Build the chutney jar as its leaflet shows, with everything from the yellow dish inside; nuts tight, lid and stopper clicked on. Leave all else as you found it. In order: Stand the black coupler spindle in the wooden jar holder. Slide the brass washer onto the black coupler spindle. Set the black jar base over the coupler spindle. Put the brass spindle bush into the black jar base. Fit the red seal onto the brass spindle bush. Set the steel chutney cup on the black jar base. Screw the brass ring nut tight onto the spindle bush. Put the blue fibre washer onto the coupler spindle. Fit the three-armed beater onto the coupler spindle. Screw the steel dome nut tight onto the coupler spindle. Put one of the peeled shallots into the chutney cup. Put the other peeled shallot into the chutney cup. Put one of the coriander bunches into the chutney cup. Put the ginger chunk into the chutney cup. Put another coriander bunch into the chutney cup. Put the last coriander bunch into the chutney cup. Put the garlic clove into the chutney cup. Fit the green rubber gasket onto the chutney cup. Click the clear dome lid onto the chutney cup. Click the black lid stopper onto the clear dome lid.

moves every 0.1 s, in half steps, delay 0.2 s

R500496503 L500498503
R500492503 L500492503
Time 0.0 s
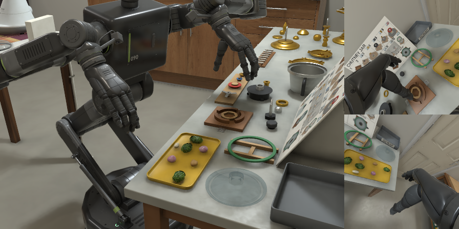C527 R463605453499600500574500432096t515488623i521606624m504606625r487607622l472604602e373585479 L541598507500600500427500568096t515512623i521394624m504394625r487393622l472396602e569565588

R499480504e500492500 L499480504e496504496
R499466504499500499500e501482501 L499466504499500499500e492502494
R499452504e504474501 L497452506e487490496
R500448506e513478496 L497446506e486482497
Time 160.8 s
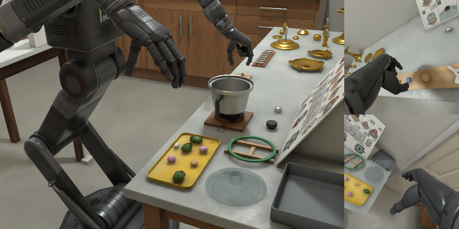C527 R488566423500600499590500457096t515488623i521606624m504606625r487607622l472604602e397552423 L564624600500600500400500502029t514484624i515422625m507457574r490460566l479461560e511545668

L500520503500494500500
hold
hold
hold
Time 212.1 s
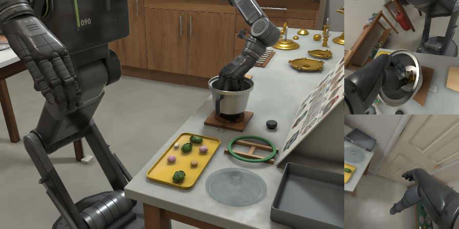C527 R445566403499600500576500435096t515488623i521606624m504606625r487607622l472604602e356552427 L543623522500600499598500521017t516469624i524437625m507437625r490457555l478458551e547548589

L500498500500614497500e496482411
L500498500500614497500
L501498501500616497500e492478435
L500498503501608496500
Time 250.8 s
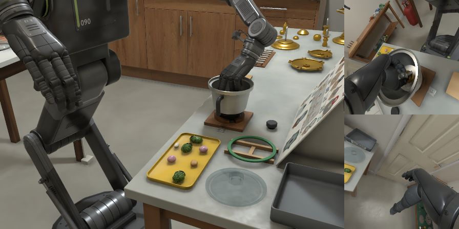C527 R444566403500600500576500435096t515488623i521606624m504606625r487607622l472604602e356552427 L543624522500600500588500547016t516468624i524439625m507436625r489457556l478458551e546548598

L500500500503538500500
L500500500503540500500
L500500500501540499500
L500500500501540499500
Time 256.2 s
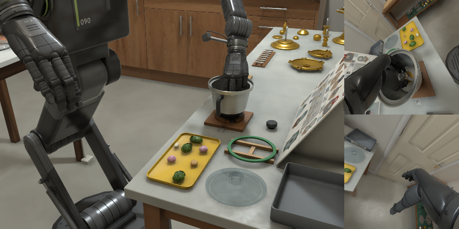C527 R444566403500600500576500435096t515488623i521606624m504606625r487607622l472604602e356552427 L542623522501600499517501599026t515474625i523433626m506432625r490460565l478460558e541540615

hold
Ll501501501
L500498500
L499488501t500506500i500494500m500495500
L499474501t500511500i500489500m500489500
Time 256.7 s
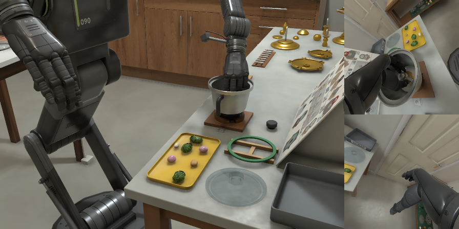C527 R444566403500600500576500435096t515488623i521606624m504606625r487607622l472604602e356552427 L542624522501600499516501599026t515474625i523433626m506432625r490460566l479461559e541540615

L499448499t500516500i500484500m500485500
L497422492
L489410477
L480414460e506464480
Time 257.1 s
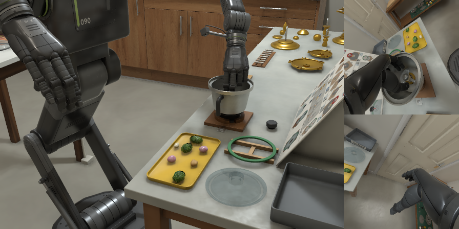C527 R444566403499600500576500435096t515488623i521606624m504606625r487607622l472604602e356552427 L542614522501600499516501599055t515488625i523418626m506418626r490460566l479461560e540538617

L469438441501502501500
L462462422
L455492412
L455512409
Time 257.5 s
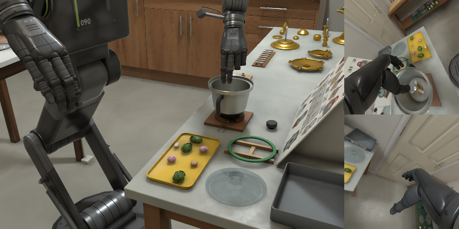C527 R444566403499600499576500435096t515488623i521606624m504606625r487607622l472604602e356552427 L536601511501600499516500599059t515491625i523416626m506416626r490460566l479461560e543532609

L455532412e517494390
L458542415
L459552419
L462558425499502501500
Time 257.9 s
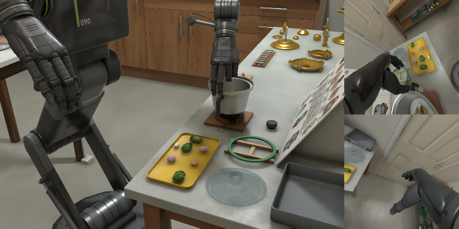C527 R444566403500600499576500435096t515488623i521606624m504606625r487607622l472604602e356551427 L527606492501600500517500599059t515491625i523416626m506416626r490460566l479461560e547530587

L465562431
L469566438e490540417
L476566453
L483560469
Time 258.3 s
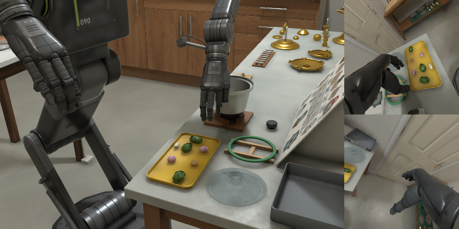C527 R444566403499600500576500435096t515488623i521606624m504606625r487607622l472604602e356552427 L520619477500600500518500598059t515491625i523416626m506416626r490460566l479461560e546538569

L492546486
L499528496
L501514501
hold
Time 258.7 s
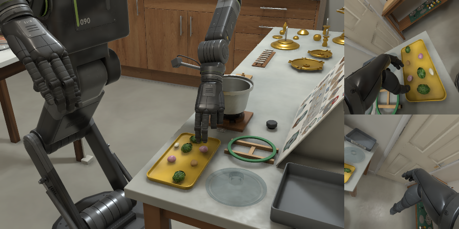C527 R444566403499600500576500435096t515488623i521606624m504606625r487607622l472604602e356551427 L517629473500600500518500598059t515491625i523416626m506416626r490460566l479461560e544544562

L500500503500500500500
hold
hold
hold
hold
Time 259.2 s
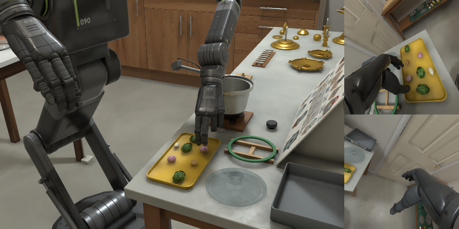C527 R444566403500600500576500435096t515488623i521606624m504606625r487607622l472604602e356551427 L517630473500600500518500598059t515491625i523416626m506416626r490460566l479461560e544545562

hold
L500496503
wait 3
L500506503500492500500t500497500i500502500m500504500
L503514503500484500500t500496500i500504500m500505500
